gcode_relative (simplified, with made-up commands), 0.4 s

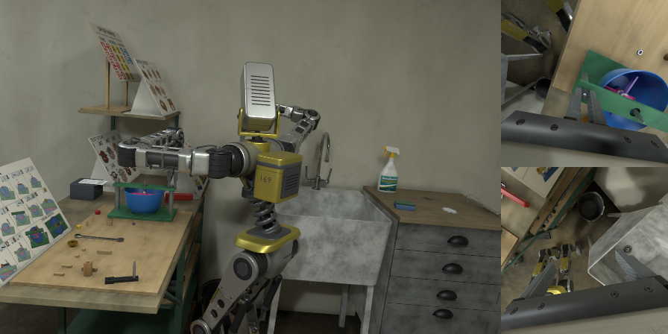R 308 -349 298, 0 0 -100, 0 -100 0, 110. L 378 97 155, 0 0 -100, 69 72 0, 13. Base. Camera -757 1244 580, 54 -82 -20, -82 -56 9

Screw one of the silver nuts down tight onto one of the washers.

T2 G91 G1 X0.3 Y0.1 Z0.6 A-0.1 B0.0 C-0.2 S24.8
